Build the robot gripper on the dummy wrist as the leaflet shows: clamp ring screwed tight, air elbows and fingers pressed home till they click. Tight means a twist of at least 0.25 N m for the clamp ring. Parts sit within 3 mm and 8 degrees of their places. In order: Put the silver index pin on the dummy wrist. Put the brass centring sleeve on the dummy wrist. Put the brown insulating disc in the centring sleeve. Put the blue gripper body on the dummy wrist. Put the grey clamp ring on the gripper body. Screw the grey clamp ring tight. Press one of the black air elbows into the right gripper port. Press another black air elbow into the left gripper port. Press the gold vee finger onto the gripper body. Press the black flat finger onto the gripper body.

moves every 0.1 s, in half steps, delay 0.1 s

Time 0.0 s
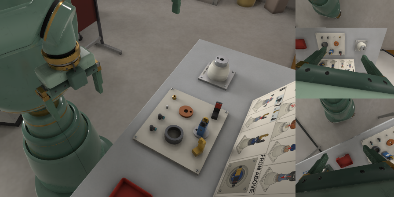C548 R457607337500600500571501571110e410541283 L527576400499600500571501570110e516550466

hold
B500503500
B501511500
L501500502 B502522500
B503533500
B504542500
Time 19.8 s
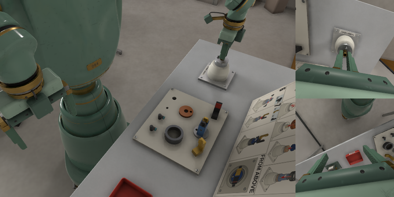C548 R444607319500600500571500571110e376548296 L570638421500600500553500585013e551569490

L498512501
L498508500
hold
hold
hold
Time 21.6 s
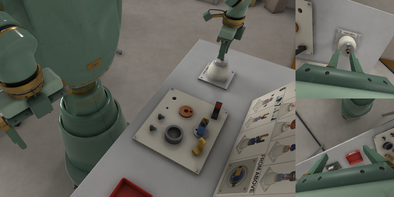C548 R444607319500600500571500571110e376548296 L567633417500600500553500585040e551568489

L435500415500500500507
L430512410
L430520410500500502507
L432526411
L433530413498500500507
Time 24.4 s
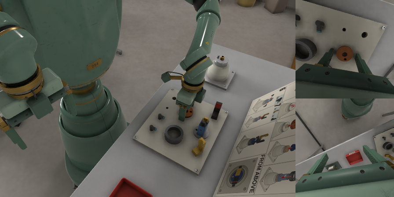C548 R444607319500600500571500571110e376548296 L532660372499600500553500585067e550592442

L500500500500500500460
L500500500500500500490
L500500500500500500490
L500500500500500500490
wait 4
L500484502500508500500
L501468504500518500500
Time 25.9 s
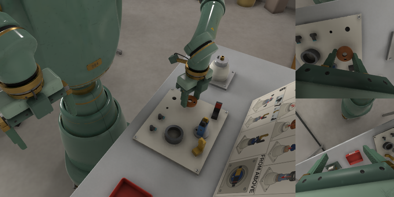C548 R444607319500600500571500571110e376548296 L535650377500600499585501553049e553587447

L523470541502574500500
L523472541500572500500
L523472541500572500500
L525474541500572498500
L527476542502574499500
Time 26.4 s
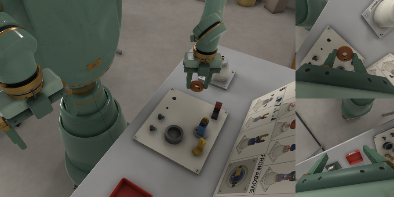C548 R444607319500600500571500571110e376548296 L541642387499600499599501490049e555582458

L526476544502574500500
L526476544502572500500
L526478544500572500500
L526480546500574500500
L526480546500574500500
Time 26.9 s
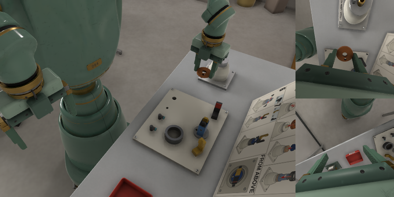C548 R444607319500600500571500571110e376548296 L548636398499600500572500431049e555578470

L526480544500574498500
L526482544502574500500
L526484546502572500500
L528484546500572500500
L526486546500574500500
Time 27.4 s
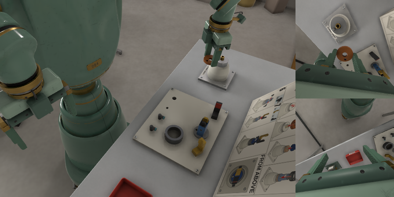C548 R444607319500600500571500571110e376548296 L555632410499600500515500401049e553574482

L528488546500574500500
L527490548500572500500
L527494548502572500500
L526500546502572500500
L523510539500568500500
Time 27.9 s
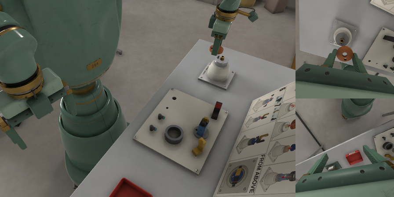C548 R444607319500600500571500571110e376548296 L562630422499600500451500413049e549569492

L517520531500560500500
L510526517500538498500
L504524507500518498500
L500516500
L498504500
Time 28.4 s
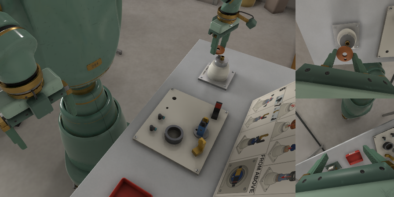C548 R444607319500600500571500571110e376548296 L566635427500600500423500436049e547568497

hold
hold
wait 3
L500500498
L503500495
L506498493500502500500
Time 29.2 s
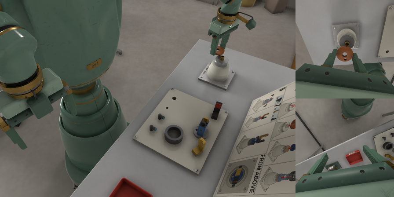C548 R444607319500600500571500571110e376548296 L566635427500600500423500436049e547569496

L506498491
L506498491
L506498491
L506498491
L506498493
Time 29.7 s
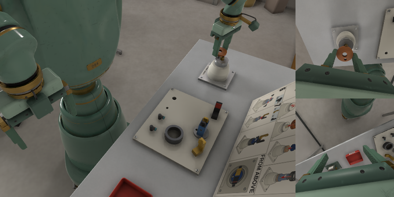C548 R444607319500600500571500571110e376548296 L567635424500600500422500437049e548570494

L506500493498502500500
L506500491
L506500491
L506500491
L505504495
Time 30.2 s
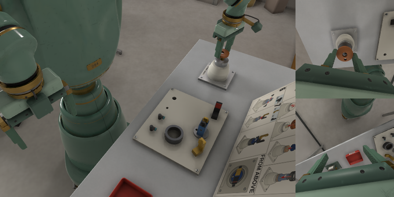C548 R444607319500600500571500571110e376548296 L569635422500600500422499438049e549571492

L503506497500502500500
L500508498
L500510498
L500510500
L500510500
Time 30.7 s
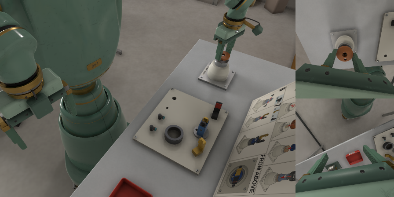C548 R444607319500600500571500571110e376548296 L570637421500600500421499438049e550573491

L500510500
L500510500
L500510502
L500510502
hold
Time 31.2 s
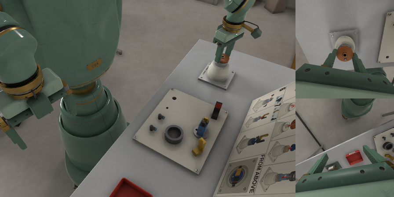C548 R444607319500600500571500571110e376548296 L570640421500600500421499438049e549574491

L498502500
hold
hold
L498502500500500500514
L500500502
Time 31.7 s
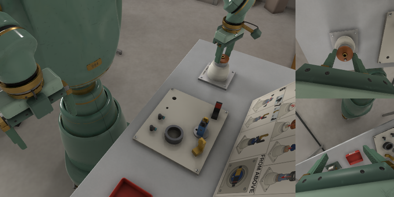C548 R444607319500600500571500571110e376548296 L570641421500600499421499438049e549574491

hold
hold
L498498500
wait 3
L500482500500494500500
L499464498500486500500
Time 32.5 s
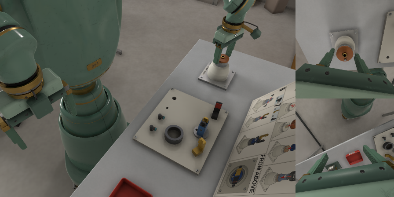C548 R444607319500600500571500571110e376548296 L570641421500600500421499438063e549574491

L494458484500464500500
L487462468500442500500
L483472454500430500500
L480480448500428500500
L479484445500426500500
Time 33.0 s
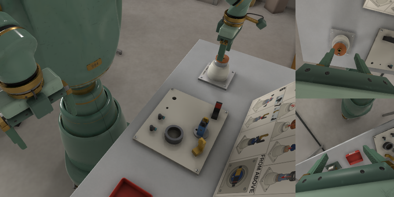C548 R444607319500600500571500571110e376548296 L568632416500600500449500414063e551573487

L477486445500424500497
L477490445500424500500
L479494445498426500500
L479494445498426500500
L477494445500426500500
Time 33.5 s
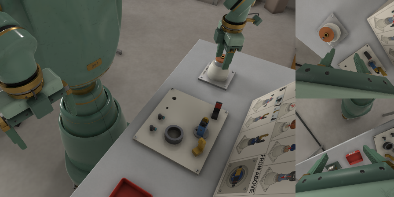C548 R444607319500600500571500571110e376548296 L562629401500600500514500401060e555575474

L477496445500426500500
L477498443498426500500
L477498443498424500500
L477500445498424501500
L477502445500426502500
